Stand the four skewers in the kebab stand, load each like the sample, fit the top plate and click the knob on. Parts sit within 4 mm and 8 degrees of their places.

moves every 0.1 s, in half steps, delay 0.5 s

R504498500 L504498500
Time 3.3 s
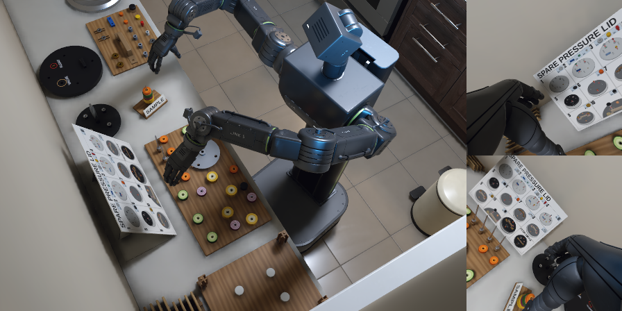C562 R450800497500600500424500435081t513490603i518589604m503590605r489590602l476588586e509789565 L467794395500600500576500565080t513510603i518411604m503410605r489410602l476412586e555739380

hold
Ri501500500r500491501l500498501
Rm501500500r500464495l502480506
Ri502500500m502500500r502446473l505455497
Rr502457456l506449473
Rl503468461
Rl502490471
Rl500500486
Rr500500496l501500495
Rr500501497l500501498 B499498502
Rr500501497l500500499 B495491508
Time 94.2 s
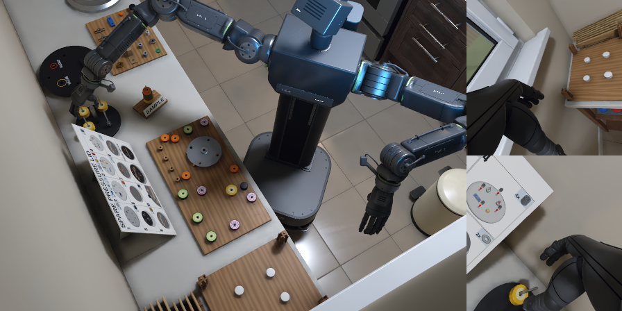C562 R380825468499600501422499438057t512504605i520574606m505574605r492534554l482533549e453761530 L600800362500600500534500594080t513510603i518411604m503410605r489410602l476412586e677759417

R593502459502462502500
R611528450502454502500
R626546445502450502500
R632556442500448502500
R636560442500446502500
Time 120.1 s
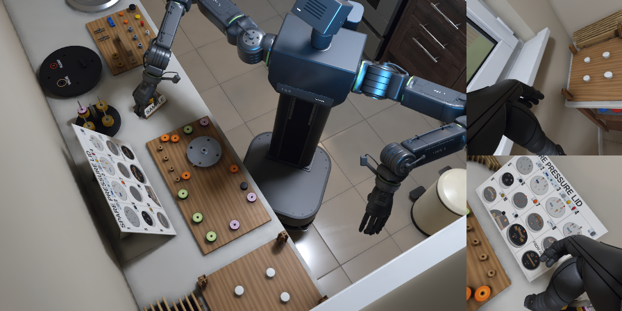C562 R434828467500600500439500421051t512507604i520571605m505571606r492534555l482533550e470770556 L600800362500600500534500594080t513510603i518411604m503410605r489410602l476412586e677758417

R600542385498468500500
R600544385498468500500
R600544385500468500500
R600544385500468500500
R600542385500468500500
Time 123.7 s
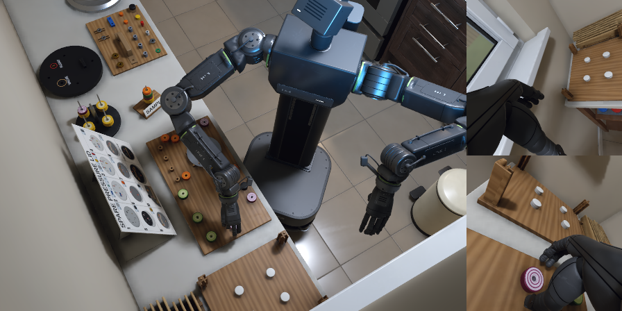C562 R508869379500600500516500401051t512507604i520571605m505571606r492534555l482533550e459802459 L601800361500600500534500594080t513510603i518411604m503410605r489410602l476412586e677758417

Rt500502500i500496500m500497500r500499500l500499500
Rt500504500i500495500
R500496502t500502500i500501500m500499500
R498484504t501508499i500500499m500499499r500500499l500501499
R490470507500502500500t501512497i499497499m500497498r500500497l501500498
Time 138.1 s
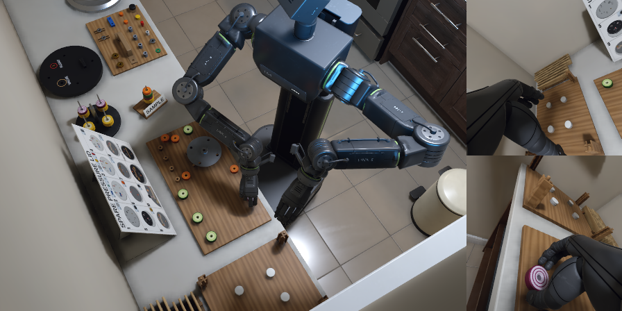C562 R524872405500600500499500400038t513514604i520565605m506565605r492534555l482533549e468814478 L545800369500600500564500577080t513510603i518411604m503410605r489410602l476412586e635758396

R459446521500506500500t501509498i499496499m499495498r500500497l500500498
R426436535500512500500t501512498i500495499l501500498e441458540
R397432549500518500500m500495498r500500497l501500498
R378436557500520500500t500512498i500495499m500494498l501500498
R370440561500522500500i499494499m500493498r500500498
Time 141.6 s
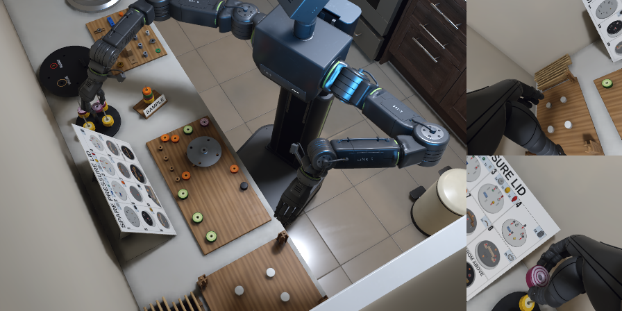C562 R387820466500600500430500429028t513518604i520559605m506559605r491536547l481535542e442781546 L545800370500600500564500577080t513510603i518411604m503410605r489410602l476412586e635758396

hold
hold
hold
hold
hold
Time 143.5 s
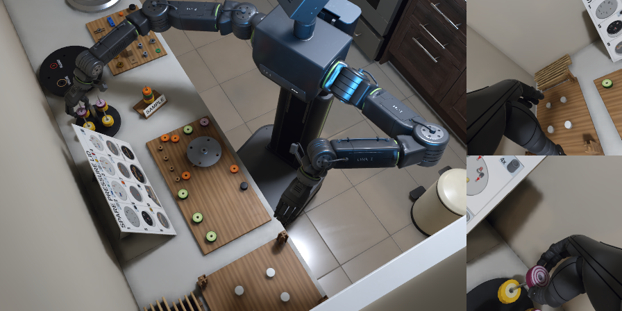C562 R370838473500600500423500437028t513518604i520559605m506559605r491536547l481535542e441787540 L544800370500600500564500577080t513510603i518411604m503410605r489410602l476412586e635758396

R504590502
R502574502e500526474
R502548502500500500500
hold
hold
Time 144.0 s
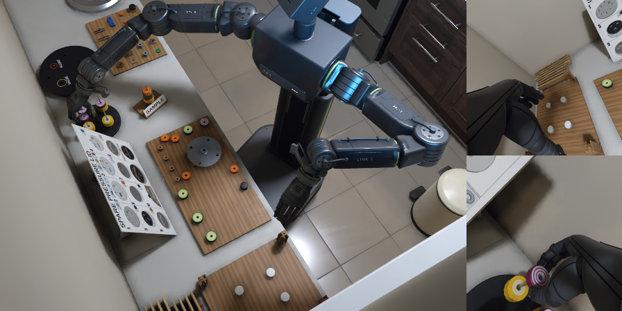C562 R370850473500600500423500437028t513518604i520559605m506559605r491536547l481535542e441791538 L544800370500600500564500577080t513510603i518411604m503410605r489410602l476412586e635758396

hold
hold
hold
R502496500t501506499i499497499m500497499
R502492500t501500500i500499500m500499500
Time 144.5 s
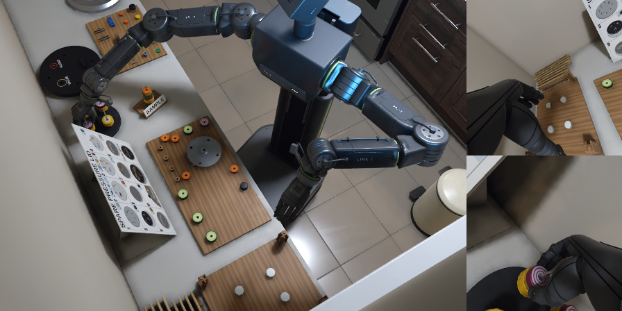C562 R370860473500600500423500436028t513518604i520559605m506559605r491536547l481535542e441794535 L544800370500600500564500577080t513510603i518411604m503410605r489410602l476412586e635758396

R502478500t500499500i500501500m500501500
R504460502t499499500i500502500m500502500
R512430503500496500500t499499500i500503500m500503500
R522404504500492500500t500498500i500503500m500503500
R532400506500488500500t500492500i500508500m500509500r500499503l500499503
R542412505500484500500t500492500i500509500m500509500
R561440506500476500500r500499506l501499505
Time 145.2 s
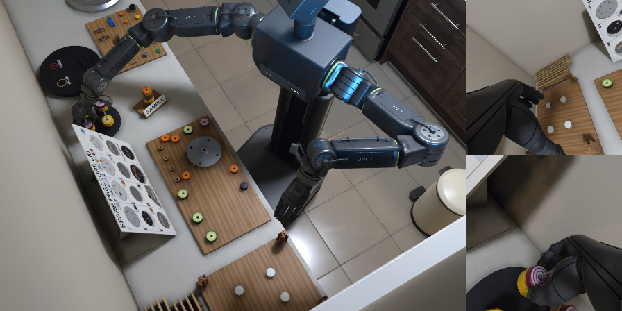C562 R370859473500600500423500437031t513516605i520560605m506560606r491536547l481535542e441793536 L544800370500600500564500577080t513510603i518411604m503410605r489410602l476412586e635758396

R579464508500468500500r500500504l501499503
R599488511500458500500r500500502l500500501
R615506514500452498500r500500502l500500501
R625516513500450498500l500500501
R629524515500448498500
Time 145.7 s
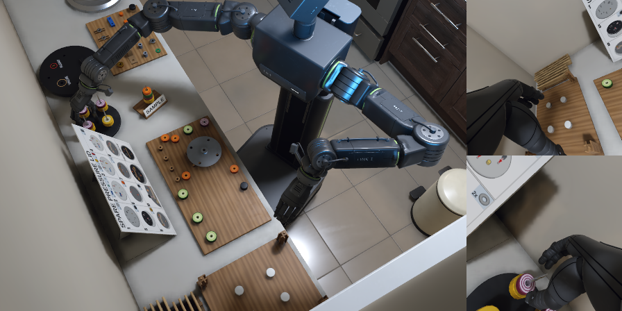C562 R374843473500600500427500432048t513509605i520569605m506570606r491535549l481534545e442787545 L545800370500600500564500577080t513510603i518411604m503410605r489410602l476412586e635758396

R629528513500448498500r500500501l500500501
R631530515500446498500r500500501l501500501
R631530513500446498500
R631530515500446498500l501500501
R629530515500448498500r500499501
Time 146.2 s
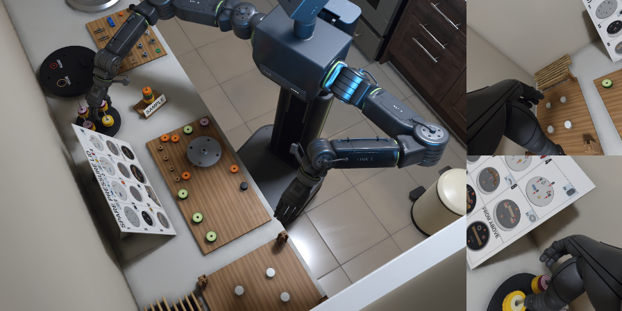C562 R393842475499600500448500414051t513507605i520571605m506571606r491534554l482533548e446785558 L544800370500600500564500577080t513510603i518411604m503410605r489410602l476412586e635758396

R629530515500448498500
R631530515500448498500
R629530515500446498500
R631530513500446498500
R629530513500446498500
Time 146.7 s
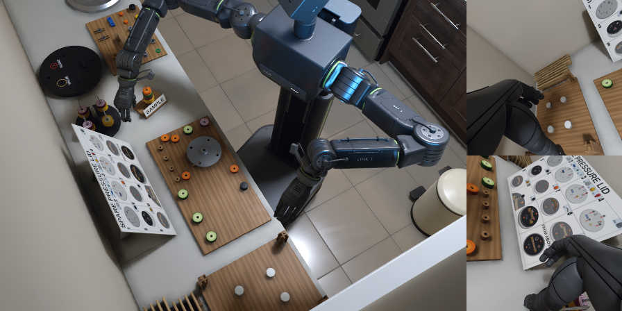C562 R417847478499600500481500402051t513507605i520571605m506571606r491534555l482533549e451783567 L544800370500600500564500577080t513510603i518411604m503410605r489410602l476412586e635758396

R631530513500446498500
R631530515500448498500
R629530515500448498500
R629532515500448498500
R623540513500450498500
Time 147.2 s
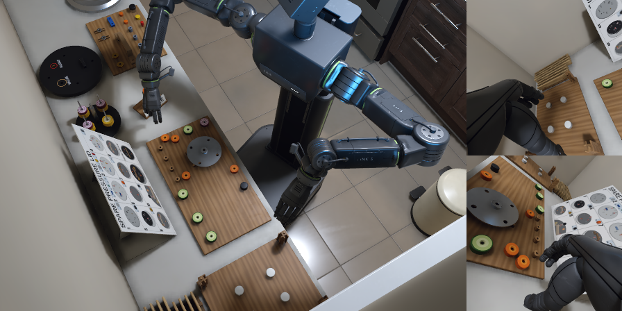C562 R441853480499600500515500401051t513507605i520571605m506571606r491534556l482533550e453782570 L545800370500600500564500577080t513510603i518411604m503410605r489410602l476412586e635758396

R613546512500454498500
R585550510500464498500
R555548506
R528536504500488500500
hold
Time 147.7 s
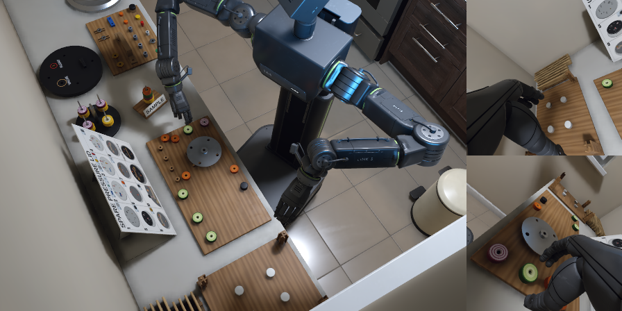C562 R466859483499600500547500412051t513507605i520571605m506571606r491534556l482533550e452784569 L545800370500600500564500577080t513510603i518411604m503410605r489410602l476412586e635758396

hold
hold
hold
hold
hold
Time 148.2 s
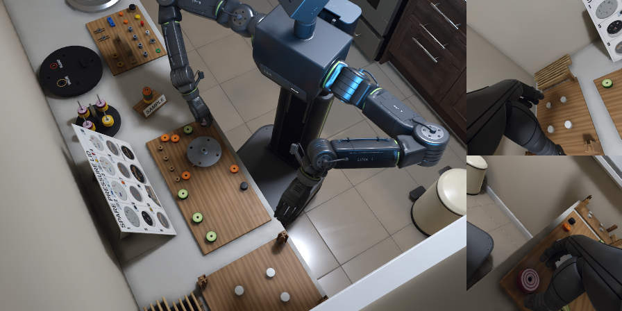C562 R479867484500600500563500423051t513507605i520571605m506571606r491534556l482533550e450789565 L545800370500600500564500577080t513510603i518411604m503410605r489410602l476412586e635758396

hold
hold
R500500502
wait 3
R502514502t500506500i500494500m500494500
R502526502t500511500i500488500m500488500
R502528502t500512500m500488500
R500520502t500503500i500499500m500498499
Rt500507499i499497500m499497499r500500498l500500499
Rt501511497i499495499m499495498l500500498
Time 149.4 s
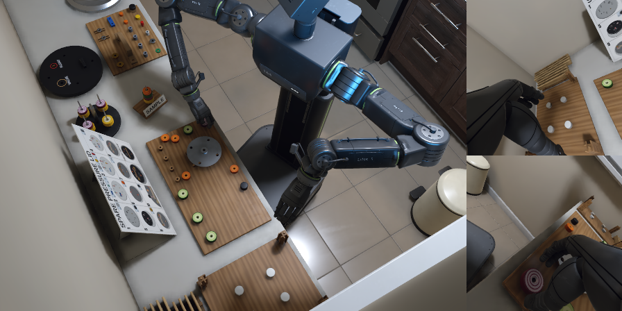C562 R479868484500600500564500423051t513507605i520571605m506571606r491534556l482533550e450790565 L545800370500600500564500577080t513510603i518411604m503410605r489410602l476412586e635758396

Rt501512498r500500497
R500496502t501511498i500494499m500493499l501500498
R498484500500502500500r500500498l501500498
R490468501500504500500r500500498
R460452499500510500500t500511498m500494498r500500498l500500498
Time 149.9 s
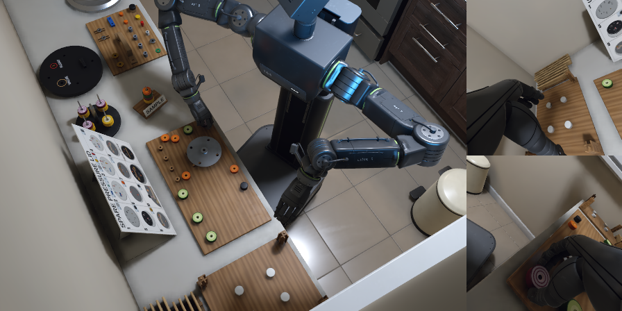C562 R479872484500600500564500423031t513518604i520561605m505561605r491534555l482533549e450791564 L545800370500600500564500577080t513510603i518411604m503410605r489410602l476412586e635758396

R426442499500518500500
R392442498500526500500r500500498l500500498
R371446497500532500500
R359450496500534500500
R355452496500536500500r500501498l500501499
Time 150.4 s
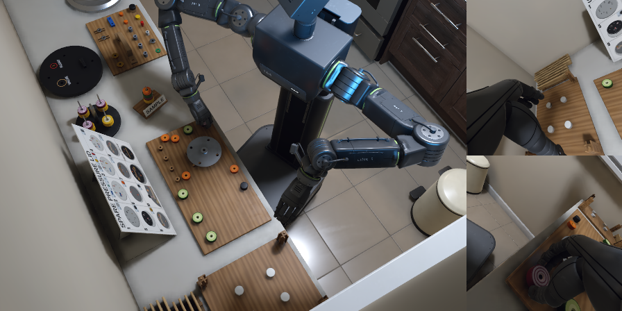C562 R478870484500600500563500422028t513519604i520559605m505560605r492533551l483533546e450789565 L545800370500600500564500577080t513510603i518411604m503410605r489410602l476412586e635758396

R353452494500536500500
R353454494498536500500
R353454494498536500500
R353454496500536502500
R353454496500536502500
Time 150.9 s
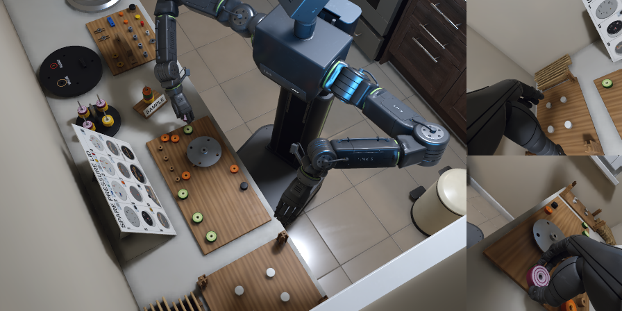C562 R457860484500600500548500412028t513519604i520559605m505560605r492533549l482533544e452784569 L545800370500600500564500577080t513510603i518411604m503410605r489410602l476412586e635758396

R353454496500538502500
R353454496500538502500
R353454496500538502500
R357456496500536502500
R363458496500534502500e469508430
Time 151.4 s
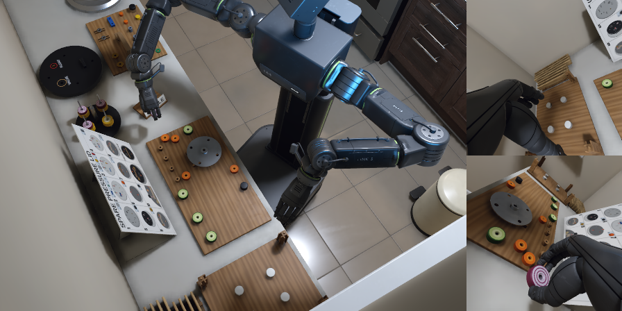C562 R428851482501600500526500403028t513519604i520559605m505560605r492534548l482534543e450784566 L544800370500600500564500577080t513510603i518411604m503410605r489410602l476412586e635758396

R387464496500528502500
R416472498502522502500
R452482499
R476490500
hold
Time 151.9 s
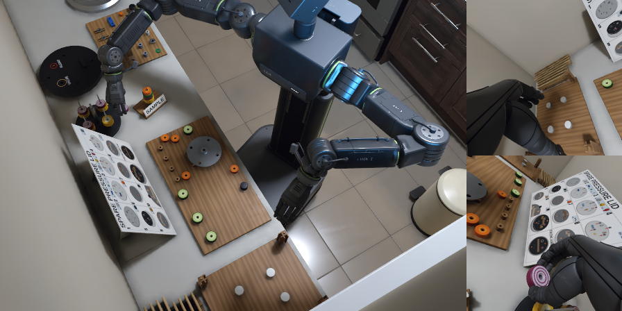C562 R400843481501600500502500400028t513519604i520559605m505560605r492534548l482534543e446787557 L544800370500600500564500577080t513510603i518411604m503410605r489410602l476412586e635758396

hold
hold
hold
R504512502
R506528502498500502500
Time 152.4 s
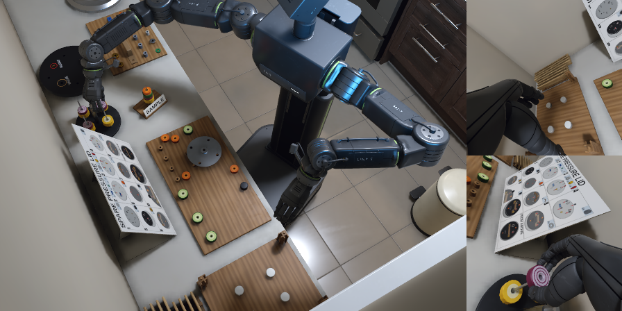C562 R386839481501600500491500400028t513519604i520559605m505560605r492534548l482534543e443787550 L544800370500600500564500577080t513510603i518411604m503410605r489410602l476412586e635758396

R506544502
R504556502
R504574500
R504592500
R502590500
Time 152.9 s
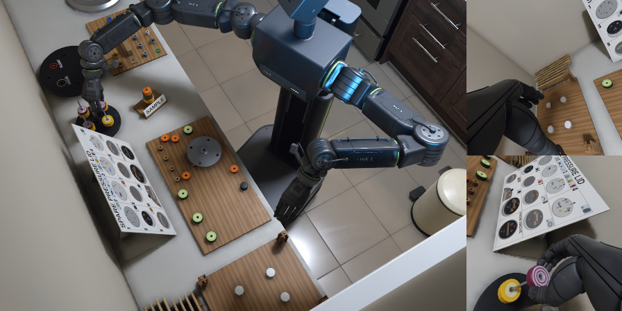C562 R386840481500600500491500400028t513519604i520559605m505560605r492534548l482534543e443787550 L544800370500600500564500577080t513510603i518411604m503410605r489410602l476412586e635758396

R502574502
R502546502
hold
hold
hold
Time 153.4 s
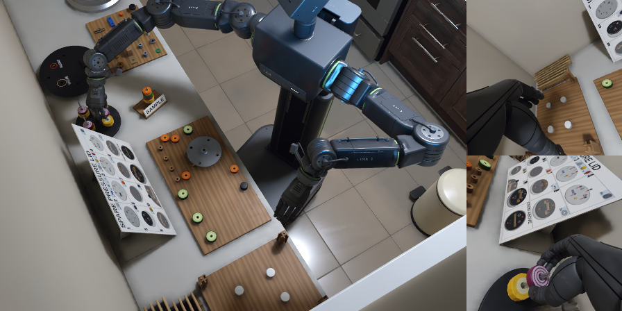C562 R387854481500600500491499400028t513519604i520559605m505560605r492534548l482534543e443793548 L544800370500600500564500577080t513510603i518411604m503410605r489410602l476412586e635758396

hold
Rt500508498i499496499m500495498r500501500l500501499
R502494500t500503500i500499500m500498500l500501500
R502482500t500499500i500501500m500501500r500499500l500499500
R506462498t500499500i500502500m500502500r500499500l500499501
